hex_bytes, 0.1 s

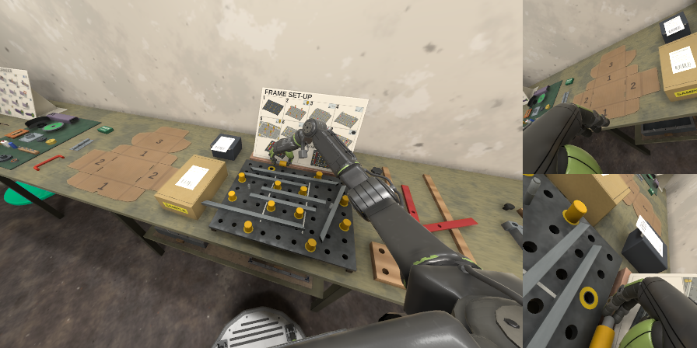R 90 512 587, 5 98 17, -95 0 30, 43, tips 15 18 124, 24 76 125, 6 76 125, -10 40 61, -21 39 55. L -473 212 120, 0 100 0, 18 0 -98, 96, tips 15 12 123, 21 -106 124, 4 -106 125, -13 -107 122, -28 -104 102. Base. Head -10 45. Camera 1390, 0 71 71, 100 0 0

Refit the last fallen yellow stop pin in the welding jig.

81B7F97F27F38037AAB55800800800800800800800800800800800800800800800800800800800800800000800800800800800800800800800800800800800800800800800800800800
